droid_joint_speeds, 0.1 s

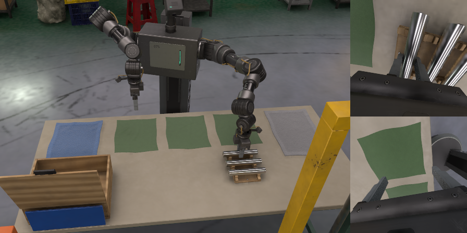R joints 135 7 -128 108 -47 33 -99, 479 -91 186, 0 0 -100, -95 -31 0, 110. L joints 107 42 -130 67 -68 22 43, 591 491 39, 0 0 -100, 95 32 0, 29. Torso joints 636. Base. Camera 1856 409 1259, -76 -16 -63, -21 98 1

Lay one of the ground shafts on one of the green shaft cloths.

[-0.06, 0.15, -0.01, 0.08, -0.08, -0.08, 0.45, 0.00, 0.00, 0.01, 0.00, 0.01, 0.00, 0.00, 0.00, 1.00, 0.000, 0.000, 0.000, 0.00]
